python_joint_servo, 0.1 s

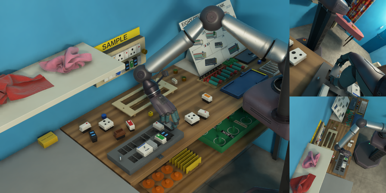R joints -34 67 33 68 -5 82 -135, 304 407 89, -5 -3 -100, -97 -24 6, 39, tips 19 19 124, 23 73 125, 6 72 124, -10 43 56, -22 42 51. Torso joints 739. Base. Camera -805 1108 1148, 72 -39 -57, -50 -86 -5
arm.servo_j([-0.587, 1.175, 0.580, 1.184, -0.084, 1.424, -2.353])
arm.gripper.move(0.039)
arm.move_thumb(0.019, 0.019, 0.124)
arm.move_index(0.023, 0.073, 0.125)
arm.move_middle(0.006, 0.072, 0.124)
arm.move_ring(-0.010, 0.043, 0.056)
arm.move_little(-0.022, 0.042, 0.051)
torso.move(0.739)
base.move(0.000, 0.000, 0.000)

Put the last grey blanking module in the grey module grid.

arm.servo_j([-0.649, 1.192, 0.550, 1.127, -0.112, 1.484, -2.303])
arm.gripper.move(0.024)
arm.move_thumb(0.019, 0.046, 0.117)
arm.move_index(0.022, 0.060, 0.122)
arm.move_middle(0.006, 0.061, 0.121)
base.move(0.000, 0.000, 0.001)
